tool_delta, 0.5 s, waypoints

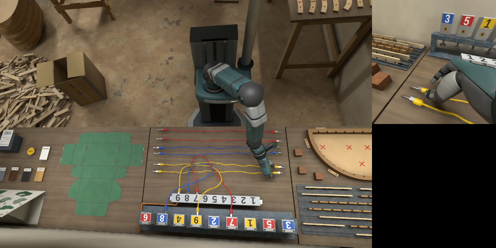R 300 1342 238, 56 83 -6, -14 2 -99, 12, tips 15 27 124, 15 66 126, 7 44 74. Base. Camera 1388, -13 92 37, 99 14 0

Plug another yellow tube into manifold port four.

R501500526501501499501t500500500i500501499m500500500 B500500500
